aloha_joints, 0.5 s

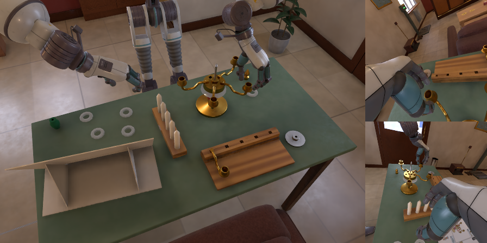R joints 124 66 -136 109 -44 40 136, 535 -264 262, -28 17 -94, 49 87 1, 64, tips 22 16 153, 33 100 155, 9 100 154. L joints 110 46 -123 121 44 -77 119, 620 198 212, 1 -2 -100, -86 -51 0, 45, tips 22 -25 153, 33 -90 154, 9 -91 154. Torso joints 550. Base. Camera 1267 -291 941, -58 20 -79, 32 95 0
[1.913, 0.797, -2.153, 2.105, 0.773, -1.348, 2.085, 0.38, 0.022, -0.025, 0.153, 0.033, -0.090, 0.154, 0.009, -0.091, 0.154, 2.160, 1.145, -2.381, 1.909, -0.760, 0.697, 2.370, 0.53, 0.022, 0.016, 0.153, 0.033, 0.100, 0.155, 0.009, 0.100, 0.154, 0.550, 0.000, 0.000, 0.000]

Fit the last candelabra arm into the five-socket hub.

[1.923, 0.639, -2.103, 1.901, 0.888, -1.269, 1.953, 0.38, 0.022, -0.025, 0.153, 0.033, -0.091, 0.154, 0.009, -0.090, 0.154, 2.164, 1.146, -2.382, 1.912, -0.763, 0.697, 2.374, 0.53, 0.022, 0.016, 0.154, 0.033, 0.100, 0.155, 0.009, 0.100, 0.154, 0.550, 0.000, 0.000, 0.000]
